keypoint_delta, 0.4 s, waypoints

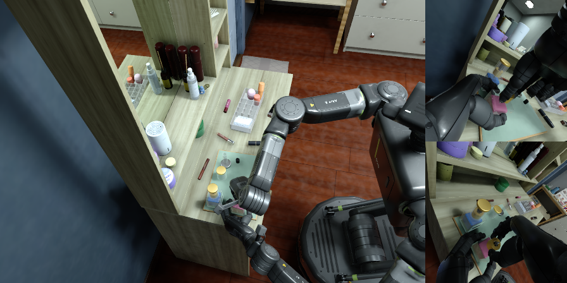R -6 1061 484, 0 100 0, -29 0 96, 21, tips 14 28 124, 24 64 125, 6 64 125, -10 43 56, -22 42 51. L -7 1099 478, 16 34 93, 99 0 -17, 47, tips 15 -16 124, 24 -78 126, 6 -78 125, -10 -43 56, -22 -41 51. Base. Camera 1154, -7 82 56, 100 9 0

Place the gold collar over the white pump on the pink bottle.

R499501500504501497498500506t500497500i500503500m500503500r500500500l501499500 L500500500485501502514501497t501482497i499510498m500508498r500500500l500500500 B500500500
